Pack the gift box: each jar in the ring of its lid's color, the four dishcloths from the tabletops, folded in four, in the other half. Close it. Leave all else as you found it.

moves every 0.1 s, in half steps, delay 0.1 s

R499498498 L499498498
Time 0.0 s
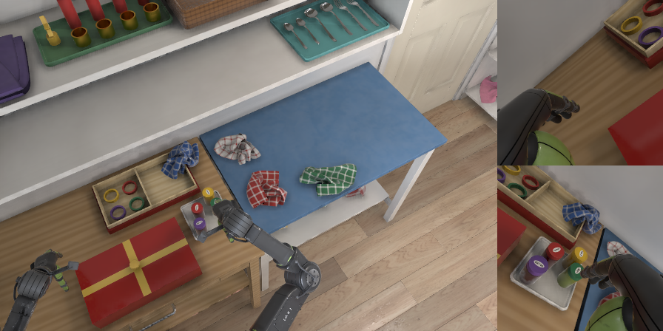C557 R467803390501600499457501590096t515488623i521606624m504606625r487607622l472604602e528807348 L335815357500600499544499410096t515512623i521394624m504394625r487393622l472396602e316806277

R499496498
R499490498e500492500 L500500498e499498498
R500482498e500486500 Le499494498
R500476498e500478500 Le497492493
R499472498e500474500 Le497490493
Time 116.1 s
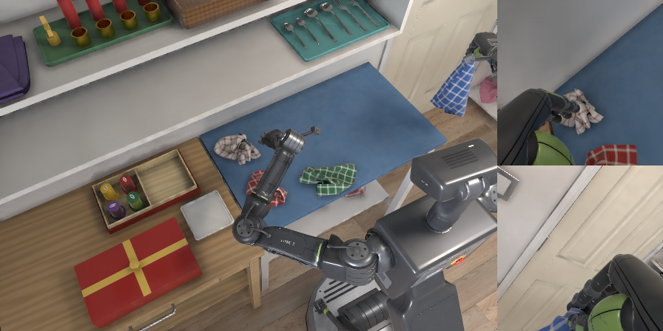C557 R676742512503591542506458590000t513538625i521551626m504549626r488547621l472549609e724754435 L513800459500600499545499411096t515512623i521394624m504394625r487393622l472396602e489779374

hold
hold
hold
hold
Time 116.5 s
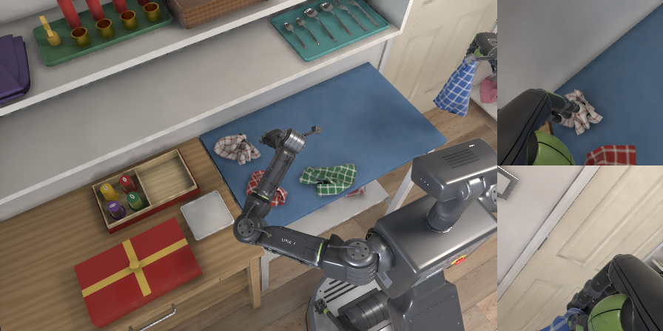C557 R676742512503591542506458590000t513538625i521551626m504549626r488547621l472549609e724754435 L513800459500600499545499411096t515512623i521394624m504394625r487393622l472396602e490779374

hold
hold
R489496493500498500500 L507498497503500495500t500492501i500507501m500508500r500508500l500506503
R478496491500496500500 L517498498506500491500t500489501i500512501m500512500r500512500l500509505
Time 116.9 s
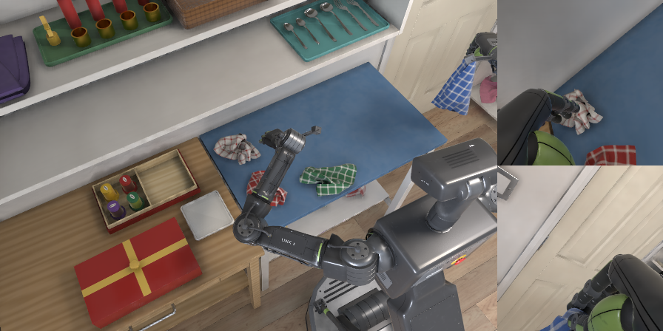C557 R676742512503591542506458590000t513538625i521551626m504549626r488547621l472549609e724754435 L513800459500600499545499411096t515512623i521394624m504394625r487393622l472396602e490779374

R466494488500496500500 L527498498508498485500t500488501i500514501m500512500r500512500
R457494484500494500500 L535498500508498481500t500488500i500512500m500512500r500512500l501506503
R447494482500492500500 L541496501511498478500t500488500i500511500m500512500r500512500l501508503
R439492480500490500500 L549498501514498475500t500487500i500511500m500512500r500512500l501510502
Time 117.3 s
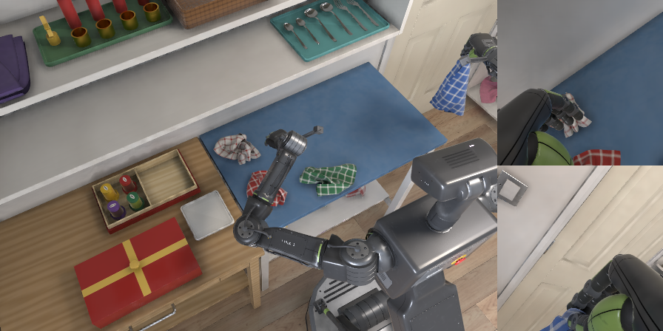C557 R670741511502591542503458591000t513538625i521551626m504549626r488547621l472549609e722753437 L519800459509599504546500411075t515499624i521409626m504407625r488407622l472405607e490781374

R437492479500490500500 L551498500517498473500t500495500i500502500m500501500r500506500
R435492479500490500500 L551498500515498473500t501482498i500508499m500504499r500505500l500507500
R435492479500490500500 L551498500515498473500t500497500i500502500m500502500
R435492479500490500500 L553498500515498471500t501483498i500511499m500508499
